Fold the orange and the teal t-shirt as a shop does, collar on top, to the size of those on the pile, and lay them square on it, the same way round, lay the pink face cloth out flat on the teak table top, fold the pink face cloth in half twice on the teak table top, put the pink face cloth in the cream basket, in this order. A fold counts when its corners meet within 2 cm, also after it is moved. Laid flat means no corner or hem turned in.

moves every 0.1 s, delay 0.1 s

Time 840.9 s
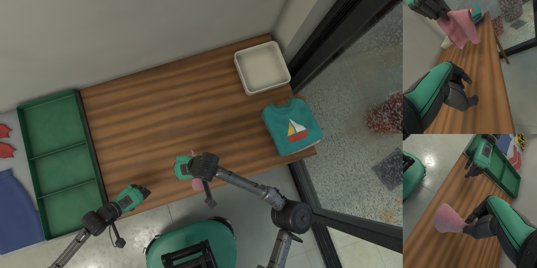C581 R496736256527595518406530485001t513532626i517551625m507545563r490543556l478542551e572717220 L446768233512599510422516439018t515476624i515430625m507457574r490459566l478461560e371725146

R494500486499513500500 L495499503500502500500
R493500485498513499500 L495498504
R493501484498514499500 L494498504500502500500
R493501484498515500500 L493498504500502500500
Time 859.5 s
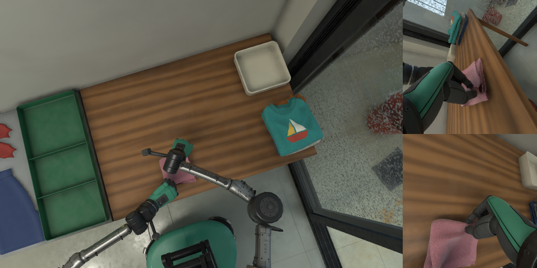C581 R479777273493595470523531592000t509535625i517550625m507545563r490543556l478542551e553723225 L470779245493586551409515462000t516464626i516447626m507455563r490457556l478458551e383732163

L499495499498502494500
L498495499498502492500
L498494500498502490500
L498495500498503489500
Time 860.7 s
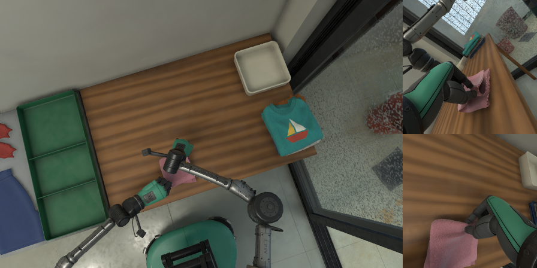C581 R479777273493595470523531592000t509535625i517550625m507545563r490543556l478542551e553723225 L470776244532584543417547469000t516464625i516447626m507455563r490457556l478458551e378729157

L499505500500501493500
L499504500500501495500
L499503500500501497500
hold
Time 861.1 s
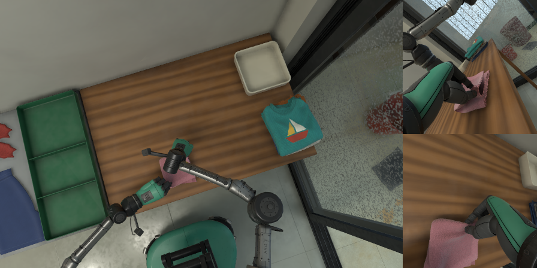C581 R479777273493595470523531592000t509535625i517550625m507545563r490543556l478542551e553723225 L469778244540582542421554470000t516464625i516447626m507455563r490457556l478458551e380739153

hold
L501499499
hold
hold
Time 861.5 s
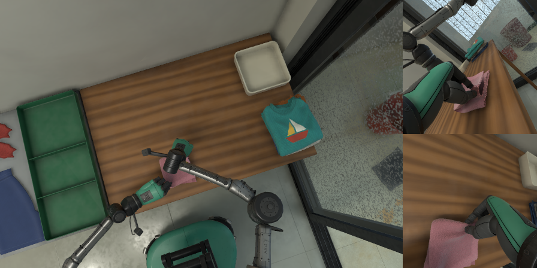C581 R479777273493595470523531592000t509535625i517550625m507545563r490543556l478542551e553723225 L469778244541581541422555471000t516464625i516447626m507455563r490457556l478458551e380740152

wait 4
L499500500501500501500
L498501500501499502500
L498502499502499504500e496490502
L497502499502499505500
L497502499503499505500
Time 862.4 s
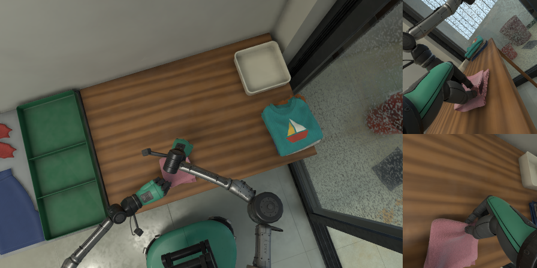C581 R479777273493595470523531592000t509535625i517550625m507545563r490543556l478542551e553723225 L469779244538582543420553471000t516464625i516447626m507455563r490457556l478458551e379738153

L497503498502499505500
L497503498502499505500
L497502499503499505500
L498502499502499505500
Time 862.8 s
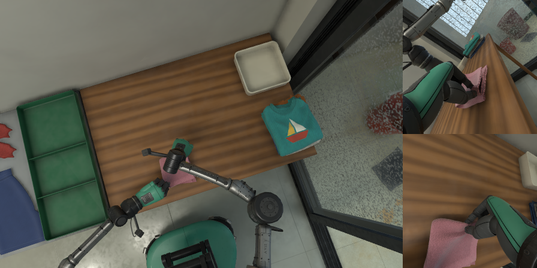C581 R479777273493595470523531592000t509535625i517550625m507545563r490543556l478542551e553723225 L467780244532583546417548471000t516464625i516447626m507455563r490457556l478458551e378734154

L498502499502499504500
hold
hold
hold
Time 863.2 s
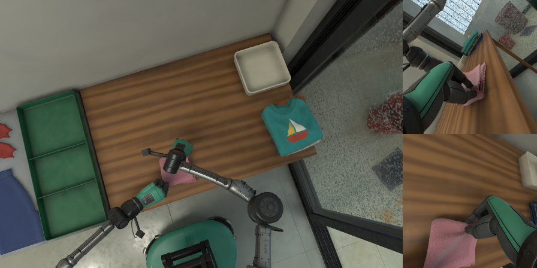C581 R479777273493595470523531592000t509535625i517550625m507545563r490543556l478542551e553723225 L466781243527583549415544471000t516464626i516447626m507455563r490457556l478458551e377730155

hold
hold
hold
L501499500
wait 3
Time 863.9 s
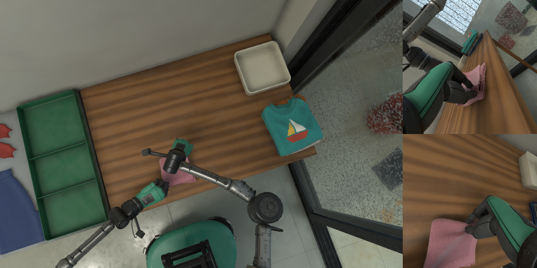C581 R479777273493595470523531592000t509535625i517550625m507545563r490543556l478542551e553723225 L466781243527583549415544471000t516464626i516447626m507455563r490457556l478458551e377730155

R500500501t506512497i501491497r500500501
R500500503t506500499i500505500m500499505r500499504l501499503
R500499504t506487500i499521501m500500506r500498509l501497505
R500499504t505483499i498527500m500498508r500499506l500498504
R500499503t503483499i499523499m500499506
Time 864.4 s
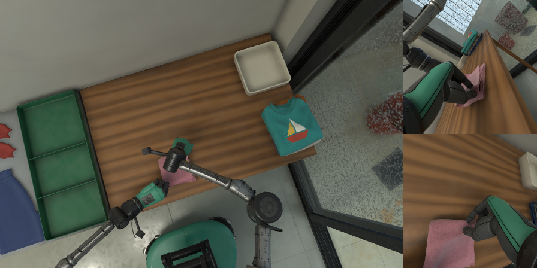C581 R479777274493595470524531592010t514528625i516562626m507544568r490541562l479540555e553723225 L466781244527583549415544471000t516464626i516447626m507455563r490457556l478458551e377730155

R500499503t500491499i499510499m500500505r500500502l500500502
R499498503t500497500i500502500
R499497504i500499500
R500496504r500499501l500500502
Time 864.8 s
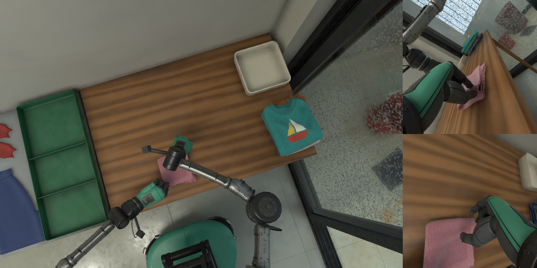C581 R478776275493595470523531592030t515516624i515578625m507544574r490541565l478539557e552723225 L466781244527583549415544471000t516464626i516447626m507455563r490457556l478458551e377730155

R501495504i500499500r500499501
R500493503
R500491503l501500501
R500488503
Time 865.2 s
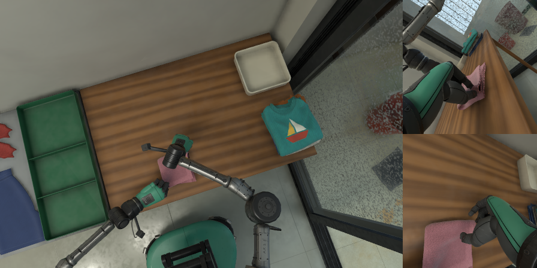C581 R479774277493595470523531592029t515516624i515577625m507544574r490540566l478539559e551722225 L466781244527583549415544471000t516464626i516447626m507455563r490457556l478458551e377730155

R500486504
R500484504
R500484503
R500489502
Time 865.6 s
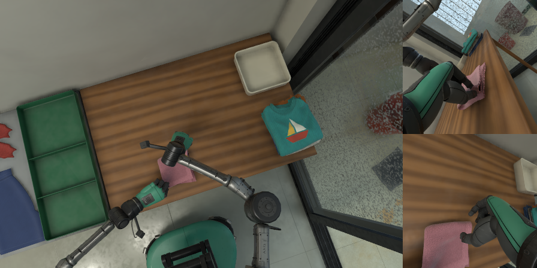C581 R479769279493595470524530592029t515516624i515577625m507544574r490540566l479539560e551720226 L466781244527583549415544471000t516464626i516447626m507455563r490457556l478458551e377730155

hold
hold
hold
R503499500501497500500
R506498501502494501500
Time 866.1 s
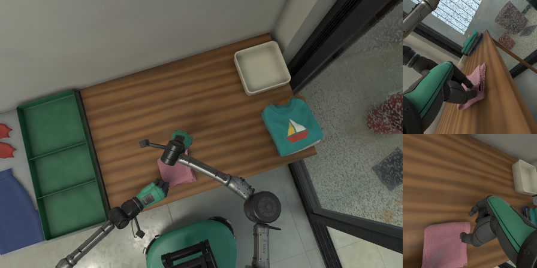C581 R479767279493595470523530592029t515516624i515577625m507544574r490540566l479539560e550719226 L466781244527583549415544471000t516464626i516447626m507455563r490457556l478458551e377730155

R509497502503491501500
R510496501504490501500
R511496500505488501500e520496497
R512497500505487501500
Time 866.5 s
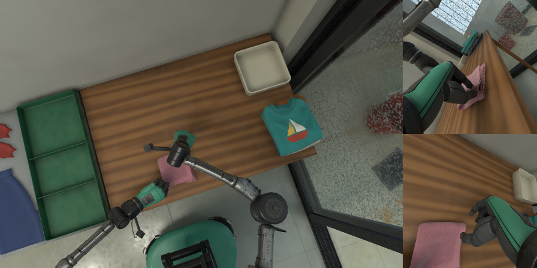C581 R482766280495597474511526596029t515516624i515577625m507544574r490540566l479539560e555719225 L466781244527583549415544471000t516464626i516447626m507455563r490457556l478458551e377730155

R514497500505485501500
R515498498505484501500
R516498497506484501500
R517498496507483501500
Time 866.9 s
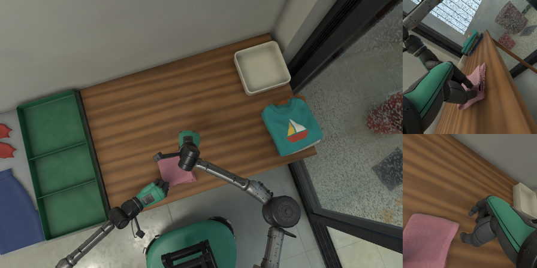C581 R488765280499598481490519598029t515516624i515577625m507544574r490540566l479539560e565718223 L466781244527583549415544471000t516464626i516447626m507455563r490457556l478458551e377730155

R517498495507482501500
R517499493507481501500
R516499492507481501500
R517500492507481502500
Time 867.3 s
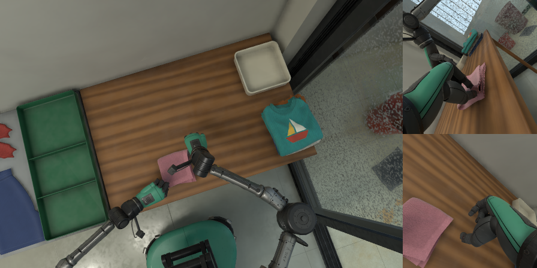C581 R495764278501600491466508594029t515516624i515577625m507544574r490540566l479539560e576718218 L466781243527583549415544471000t516464626i516447626m507455563r490457556l478458551e377730155

R517501491507482504500
R517503489507484506500
R517506485507485506500
R517509483507485507500
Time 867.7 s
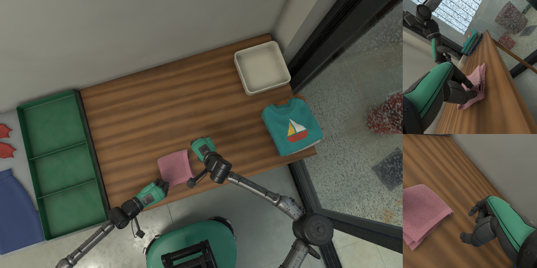C581 R501765274497600502444497583029t515516624i515577625m507544574r490540566l479539560e588718210 L466781243527583549415544471000t516464626i516447626m507455563r490457556l478458551e377730155

R517512481506486507500
R517514481506486507500
R516515480506487506500
R515515480506488506500
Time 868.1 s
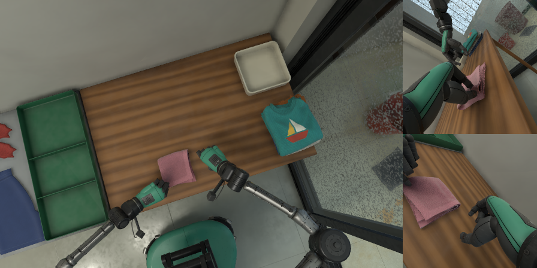C581 R507770267487599510430483569029t515516624i515577625m507544574r490540566l479539560e599716199 L466781243527583549415544471000t516464626i516447626m507455563r490457556l478458551e377730155

R513514481505490505500
R511513483504491505500
R510511485503492504500
R508510487503493503500
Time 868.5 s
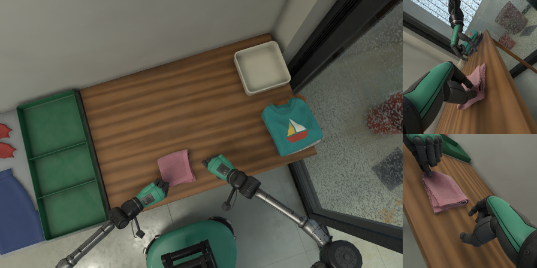C581 R512776260478596515423473558029t515516624i515577625m507544574r490540566l479539560e605714190 L466781243527583549415544471000t516464626i516447626m507455563r490457556l478458551e377730155

R505506492502495502500
R502502497
hold
hold
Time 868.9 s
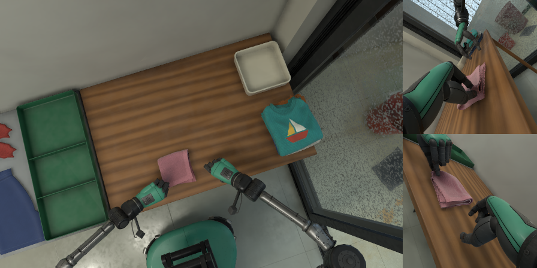C581 R514778257475595516420470553029t515516624i515577625m507544574r490540566l479539560e607712187 L466781243527583549415544471000t516464626i516447626m507455563r490457556l478458551e377730155

R499500497500503500500t500503500i500497500 L500499500
R497500494501505501500t500505500i500495500 L500498500500500499500
R496500491502507501500t500505500i500495500 L501496500
R495500489502508502500t500505500i500495500 L500496500499501499500
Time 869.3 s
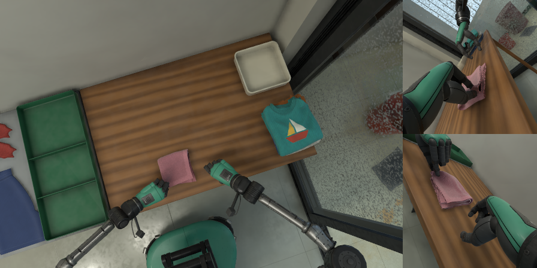C581 R513778256475595518423469556024t515520624i515573625m507544574r490540566l479539560e607712186 L466780244527583549415545471000t516464626i516447626m507455563r490457556l478458551e377730155

R493499488502510502500t500501500i500499500 L501495501499501498500
R492500487503511503500t500505499i500495499m500500499r500500499l500500499 L501495501
R490499487504512503500t500502500i500499500m499500500r499500500l499500500 L501494501500500498500
R488499487504512503500t500503500i500497500l499500500 L500493501500501498500
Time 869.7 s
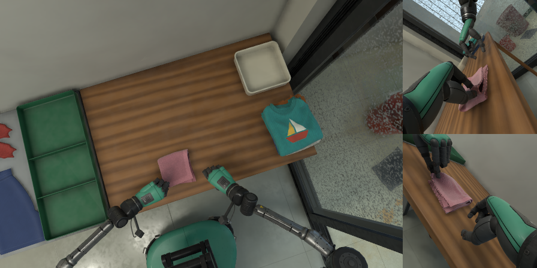C581 R511778251475594524432465565018t515524624i515569625m507544574r490540565l479539559e608711185 L467778244529583548416546472000t516464626i516447626m507455563r490457556l478458551e377731154

R486498488504513504500t501506499i501493499m500500498r500501498l500500498 L500493501500501498500
R485499489504513504500t500499500i500501500m500500501r500500501l501500500 L501494501500501498500
R484499490505512504500t500498500m500500501 L501493501500500498500
R483500491506510504500i499504501 L501494501499500498500
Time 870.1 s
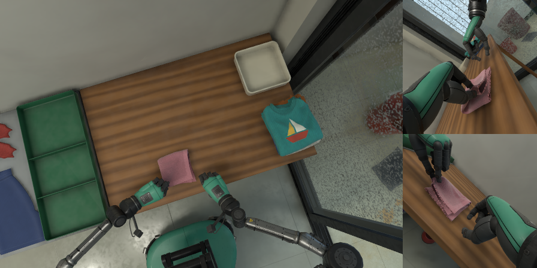C581 R505778247476591533446459573014t515527624i516567625m506544574r490540565l479539559e607714187 L467776244532582547417549473000t516464626i516447626m507455563r490457556l478458551e377732154

R482501492507509505500e488519515 L501493501499501497500
R481503492508507505500 L501494501
R481503493509506505500 L501494501500501498500
R483505492509505504500 L501494501500500498500
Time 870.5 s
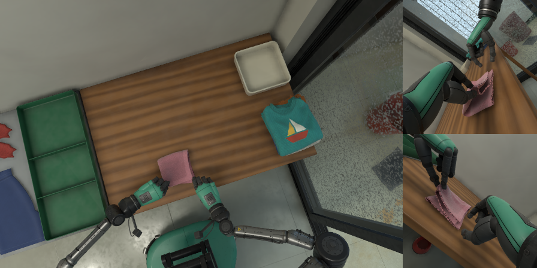C581 R498778244474586545457448574017t515524624i515569626m506544574r490540566l479539559e602722192 L468773245535581546418551473000t516464625i516447626m507455563r490457556l478458551e378734153

R484504493508505504500 L501495501500500498500
R485503493507505504500 L501495501
R487503495506504503500 L500496500500501499500
R489503495504503502500 L500496500
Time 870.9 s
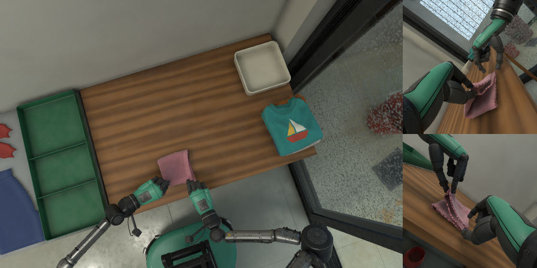C581 R491780242473579555466438571017t515524624i515569626m506544574r490540566l479539559e596732196 L468771245537581546419552473000t516464625i516447626m507455563r490457556l478458551e378734153

R493502497502502501500 L500498500500500499500
R497501499501501501500
R500500500
hold
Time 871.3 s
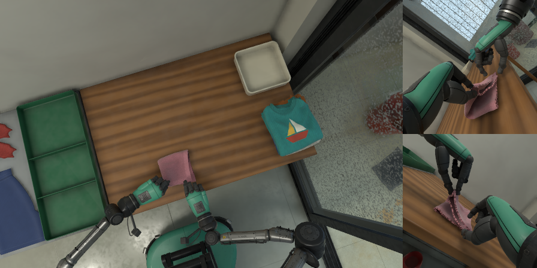C581 R489780241473577558469436570017t515524624i515569626m506544574r490540566l479539559e593737197 L468771245538580546420553473000t516464625i516447626m507455563r490457556l478458551e378735153

hold
R500500501498499500500t500495500i500505499
R499500502496498500500t500493500i500506499
R499499504495497500500
R498499504494497500500t500497500i500503500
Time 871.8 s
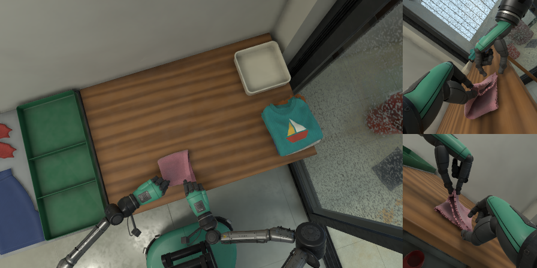C581 R489780241472578556468437571023t515521624i515573625m506544574r490540566l479539559e593736197 L468771245538580546420553473000t516464625i516447626m507455563r490457556l478458551e378735153

R498499505492497500500
R498500505491497500500
R499500505491496500500
R499500505491496500500
